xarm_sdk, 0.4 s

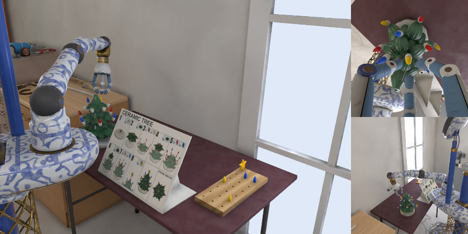R 346 492 994, -17 -26 -95, 79 -61 3, 29, tips 0 -23 146, 20 11 147, -20 11 147. Base. Camera 35 -1186 1514, 38 85 -37, 92 -40 1
arm.set_servo_cartesian([346.3, 492.1, 993.5, 178.4, 17.6, 51.6])
arm.set_gripper_position(176)
arm.move_thumb(0.0, -22.7, 146.1)
arm.move_index(19.7, 11.4, 146.6)
arm.move_middle(-19.6, 11.1, 146.8)
base.move(0.0, 0.0, 0.0)

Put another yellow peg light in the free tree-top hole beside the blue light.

arm.set_servo_cartesian([344.5, 490.6, 1007.7, 179.9, 4.8, 51.9])
arm.move_thumb(0.0, -22.8, 146.1)
arm.move_index(20.1, 10.8, 146.6)
arm.move_middle(-19.8, 11.3, 146.7)
base.move(0.0, 0.1, 0.0)
